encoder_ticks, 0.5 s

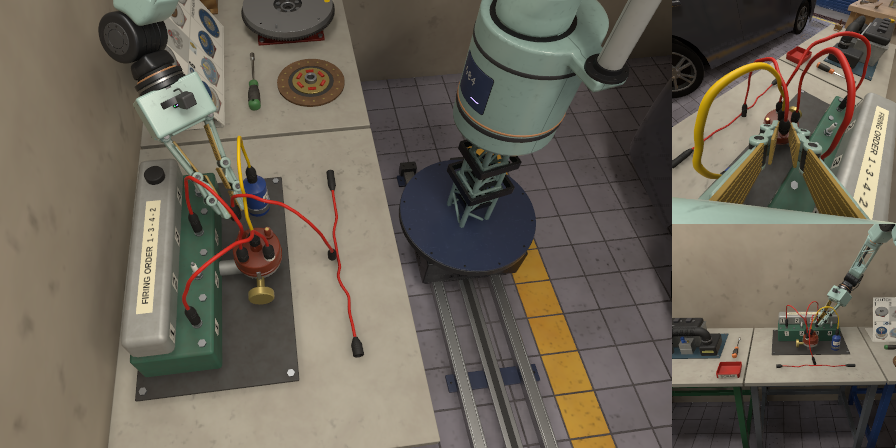R joints 1 54 92 49 62 37, 810 217 183, -21 67 -72, 95 30 -1, 20. Torso joints 221. Base. Camera 809 826 991, -19 -51 -84, -94 34 0
2054,2666,3095,2604,2750,2474,20,221,0,0,2048

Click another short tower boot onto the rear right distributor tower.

2041,2679,3102,2620,2725,2462,0,221,0,0,2048
